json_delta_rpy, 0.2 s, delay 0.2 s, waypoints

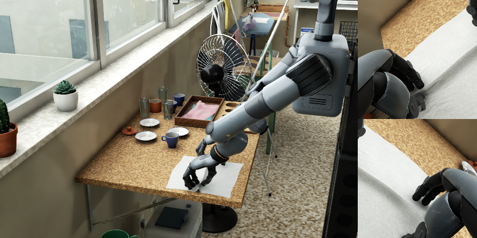R 393 200 16, 1 3 -100, 100 8 1, 61, tips 16 6 123, 27 81 125, 6 85 124, -16 83 121. L 391 368 14, 1 -3 -100, -100 4 -1, 12, tips 19 -41 117, 25 -65 122, 6 -74 122, -15 -79 121. Base. Camera 91 1618 794, 27 -88 -39, -96 -29 0

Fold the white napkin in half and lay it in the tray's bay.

{"right": {"position": {"x": 2.8, "y": 0.4, "z": -1.7}, "rotation": {"roll": -0.3, "pitch": 0.1, "yaw": 0.0}, "grip": 0.54, "thumb": {"thumb_x": 1.0, "thumb_y": 2.0, "thumb_z": 0.0}, "index": {"index_x": 0.0, "index_y": -5.0, "index_z": 0.0}, "middle": {"middle_x": 0.0, "middle_y": -5.0, "middle_z": 0.0}, "ring": {"ring_x": 0.0, "ring_y": -5.0, "ring_z": 0.0}}, "left": {"position": {"x": 0.7, "y": -0.1, "z": -1.9}, "rotation": {"roll": -0.2, "pitch": 0.5, "yaw": 0.0}, "grip": 0.00, "thumb": {"thumb_x": 1.0, "thumb_y": -11.0, "thumb_z": -3.0}, "index": {"index_x": -1.0, "index_y": 11.0, "index_z": -2.0}, "middle": {"middle_x": 0.0, "middle_y": 12.0, "middle_z": -1.0}, "ring": {"ring_x": 1.0, "ring_y": 13.0, "ring_z": 0.0}}, "base": {"forward": 0.2, "left": 0.0, "turn_left": 0.0}}
